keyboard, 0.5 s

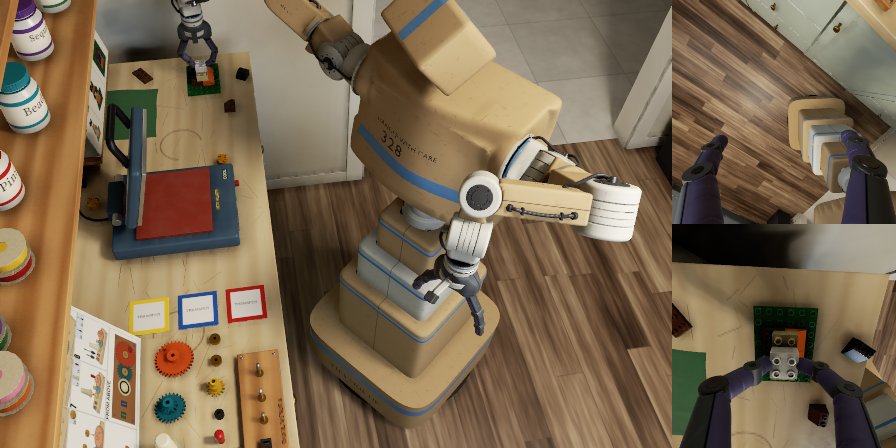R -377 1292 1545, -1 100 1, 99 1 17, 24, tips 0 -21 145, 0 20 145. L 231 1130 649, 0 100 0, -74 0 67, 126, tips 0 75 146, 0 -74 147. Base. Camera 1356, 1 80 60, 100 -1 0

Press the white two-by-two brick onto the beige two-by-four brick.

R> a1 r10 w1 z4 thumb 0 -31 13 index 0 44 24 L> a2 w1
